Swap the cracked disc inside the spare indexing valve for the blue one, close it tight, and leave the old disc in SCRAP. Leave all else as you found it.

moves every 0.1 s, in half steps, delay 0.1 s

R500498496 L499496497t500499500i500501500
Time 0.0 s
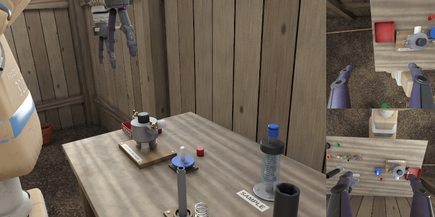C519 R473521432500600500451500587126t500426646i500574647e457453373 L445544517500600500549500413126t500575646i500426647e391466509

R503498488 L498504495500504500500t500488500i500512500
R509498474 L499518493500510500500
R521498452 L499538488500526500500t500490500i500511500
R534498432 L498558484500546500500t500493500i500511500
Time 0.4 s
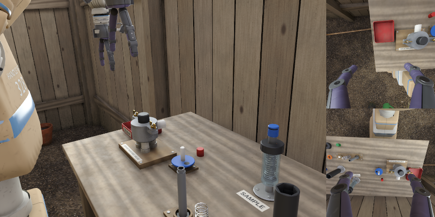C519 R474521430500600500451500587126t500426646i500574647e458453372 L445546517500600500546500411112t500565646i500436647e391467510

R544498415 L499576482500564500500t500494500i500511500e511538525
R548498405 L500590480501576498500t500495500i500511500e516550529
R546498406 L497590481501578498500t500494500i500511500e518556530
R543498412 L496580483501570498500t500493500i500511500e518552523
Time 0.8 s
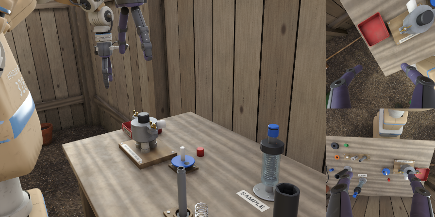C519 R483522415500600501451500587126t500426646i500574647e466450357 L445561514499600500506500400091t500556646i500449647e393474514

R535498426e524502450 L499562488498552499500t500492500i500511500
R524498445 L497544492500532500500t500492500i500512500
R514498469 L498522495501514498500t500492500i500512500
R506498487 Lt500492500i500512500
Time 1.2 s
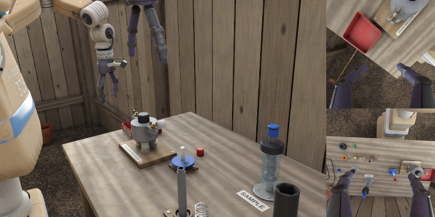C519 R491522399500600501451499587126t500426646i500574647e471450344 L445576512499600500467500406066t500546647i500464647e396482518

L499498497t500493500i500513500
R496498498 L498498499500500500500t500489500i500513500
Lt500488500i500506500
L499496497t500487499i500506499
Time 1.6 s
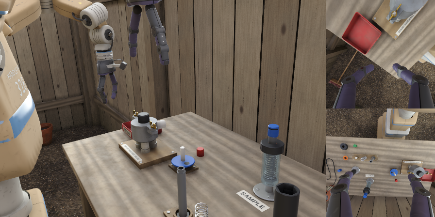C519 R492522398500600500451500587126t500426646i500574647e471449344 L445577512500600500466500406039t500534647i500478647e396482518

Lt500487499
Lt500496499i500508498
R497496497 L498494495t500486495i500525490
R498496495 L498492495t500496499i500505498
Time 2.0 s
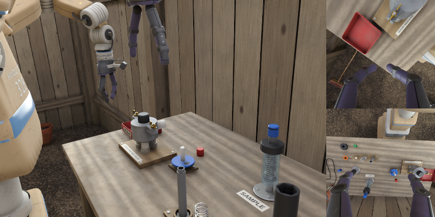C519 R492522398500600500451500587126t500426646i500574647e471449344 L445576512500600500466500406020t500522645i500485645e396482518

R498496495 Lt500484495i500517492
Lt500502503i500487505
Lt500504503
hold
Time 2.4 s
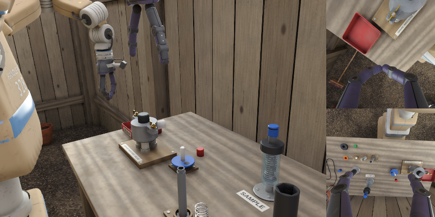C519 R492521398500600500451500587126t500426646i500574647e471449344 L445576511500600500466500406004t500513644i500493643e396482518

B502495500
B507484500
B513469500
B519458500
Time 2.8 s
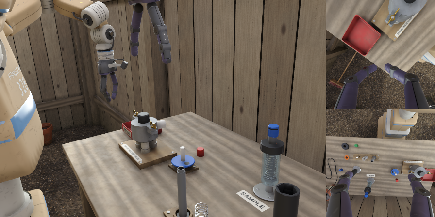C519 R494521396501600500451501587126t500426646i500574647e474449342 L448576509500600500466500406017t500517646i500484646e398482516

B522451500
B522450500
B519456500
B514468500
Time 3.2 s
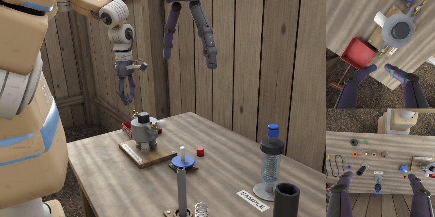C519 R514522382500600500451500587126t500426646i500574647e490449329 L467576495500600500466500406017t500517646i500484646e415482503

B507484500
hold
hold
hold
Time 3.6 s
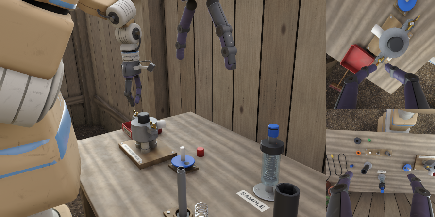C519 R517521379500600500451500587126t500426646i500574647e497449324 L471576492500600500466500406017t500517646i500484646e421482498

hold
hold
hold
hold
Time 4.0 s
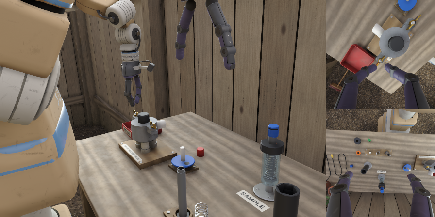C519 R518521379500600500451500587126t500426646i500574647e497449324 L471576492500600500466500406017t500517646i500484646e422482498

hold
hold
hold
L499508497
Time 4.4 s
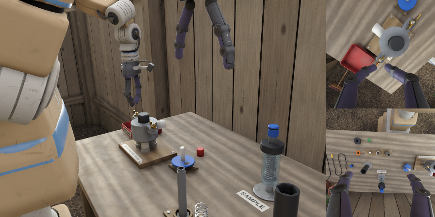C519 R518521379500600500451500587126t500426646i500574647e497449324 L471576492500600500466500406017t500517646i500484646e422482498

L499522497
L498532499
L498534499
L499530497
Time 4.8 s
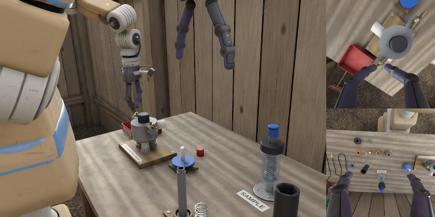C519 R518521379500600500451500587126t500426646i500574647e497449324 L471581492500600500466500406017t500517646i500484646e423484499

L499522497
L499512497
L499506497500492500500
L499500497500456500500
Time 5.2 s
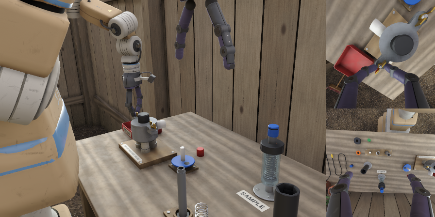C519 R518521379500600500451500587126t500426646i500574647e497449324 L471586492500600500466500406017t500517646i500484646e424488499

L497498497500416500500e497526512
L496498498500394500500
L498498499500388500500
L498498499500390500500
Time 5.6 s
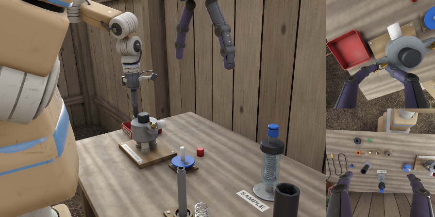C519 R518521379500600500451500587126t500426646i500574647e497449324 L471586492500600500524500403018t500518646i500483646e423491501

L499498497502388501500
L497498497502390501500e504508500
L499496497500390500500
L499496497500390500500
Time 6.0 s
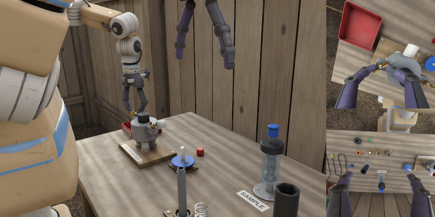C519 R518521379500600500451500587126t500426646i500574647e497449324 L471586492500600500586500449018t500518646i500483646e423494502

L499498497500388500500
L497498497500390500500e502508501
L497496497500388500500
L499496497500388500500e507492494
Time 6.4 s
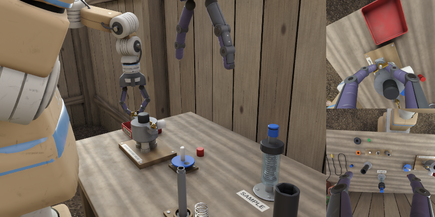C519 R518521379500600500451500587126t500426646i500574647e497449324 L471586492500600500597500525019t500518646i500483646e422497503

L499498497500386500500
L499496497502390501500e505500498
L499496497500388500500t500499499e506496496
L499496497500388500500t500498499
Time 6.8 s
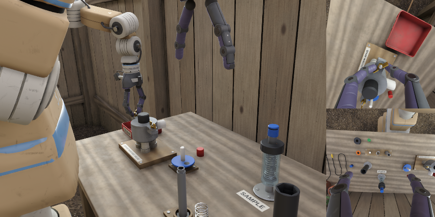C519 R518521379500600500451500587126t500426646i500574647e497449324 L471586492500600500558500582019t500518646i500483647e422496503

L499496497500388500500
L499498497500386500500e505504498
L497498497500390500500e503496497
L497496497500388500500i500501500
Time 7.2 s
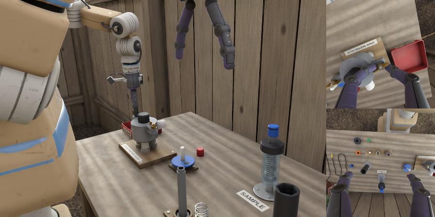C519 R518521379500600500451500587126t500426646i500574647e497449324 L471586492500600500472500596018t500518646i500483647e422496503

L499496497500388500500e503500499
L499496497500386500500e503494497
L499496497500390500500t500499500
L499496497500390500500i500501500e503500499
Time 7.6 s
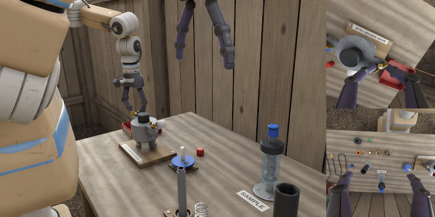C519 R518521379500600500451500587126t500426646i500574647e497449324 L471586492500600500412500547018t500518646i500483647e422496503

L498498499500398500500e503496497
L494498504500432500500
L490498513i500502500
L484498517
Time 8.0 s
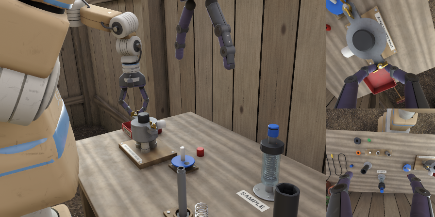C519 R518521379500600500451500587126t500426646i500574647e497449324 L471586492500600500400500490018t500517646i500482647e422495503

L481498518
L477498512t500501500
L477498507
Li500505498
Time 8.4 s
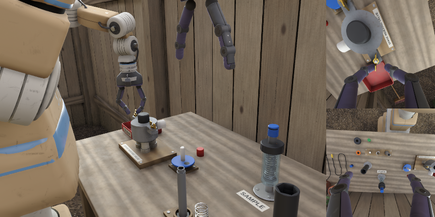C519 R518521379500600500451500587126t500426646i500574647e497449324 L467586495500600500401500490020t500517646i500480648e419496505

L489498500
L495496498i500506498
Li500506498
hold
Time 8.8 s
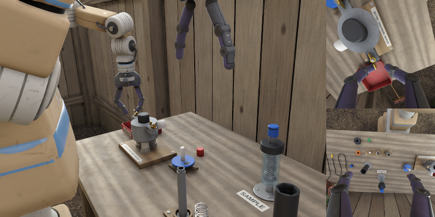C519 R518521379500600500451500587126t500426646i500574647e497449324 L466586496500600500401500490020t500518646i500481647e417496505

L495498498t500506500i500500498
L481498498500504500500t500510500i500495498
L468496499500510500500t500508500i500494498
L463496495500514500500i500497498
L467496485500516500500i500501498
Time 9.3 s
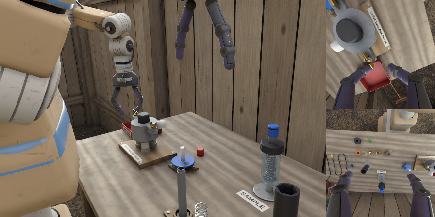C519 R518521379500600500451500587126t500426646i500574647e497449324 L463586496500600500400500493037t500526646i500473647e414496506

L478496475500516500500
L493496466500516500500i500504499
L510496463500518500500i500504500
L521498463499520502500e537490486
